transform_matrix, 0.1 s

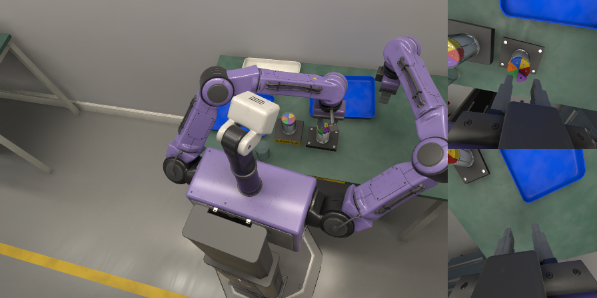R 520 -285 191, 0 0 -100, 100 -3 0, 34. L 391 -133 136, -1 0 -100, 17 -98 0, 34. Base. Camera -252 -227 1257, 35 31 -88, 37 -91 -17
right matrix: 0.028 1.000 0.000 0.520 1.000 -0.028 0.003 -0.285 0.003 0.000 -1.000 0.191; gripper: 0.034
left matrix: 0.985 0.174 -0.009 0.391 0.174 -0.985 -0.003 -0.133 -0.009 0.001 -1.000 0.136; gripper: 0.034
base: 0.000 0.000 0.000

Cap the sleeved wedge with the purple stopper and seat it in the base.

left matrix: 0.852 0.523 -0.006 0.390 0.523 -0.852 0.004 -0.131 -0.003 -0.006 -1.000 0.131
